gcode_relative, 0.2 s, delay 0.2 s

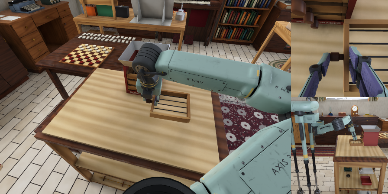R 637 99 110, 34 2 -94, 5 -100 0, 37. Base. Camera 234 20 537, 68 17 -71, 25 -97 0

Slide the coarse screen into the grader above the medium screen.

G91 G1 X-29.8 Y9.0 Z20.6 A-0.4 B0.2 C12.8 S0.0
